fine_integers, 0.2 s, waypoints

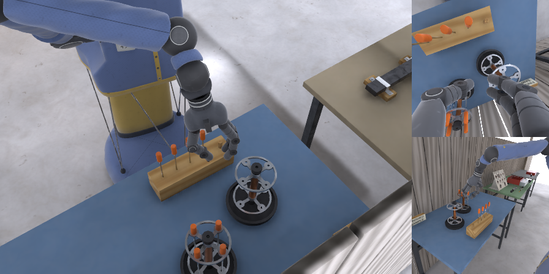R 773 61 254, 24 15 -96, 18 96 19, 26, tips 0 -25 176, 15 24 178, -15 24 178. Base. Camera 1383 -193 1214, -56 20 -80, 36 93 -1
77344,6126,25406,2992,28910,2530,2643,0,-2489,17644,1517,2374,17800,-1517,2434,17791,0,0,0

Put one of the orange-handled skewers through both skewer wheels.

75034,2526,25407,1032,28239,3408,2247,0,-2162,17581,1517,2109,17746,-1517,2168,17737,-1,-5,-1
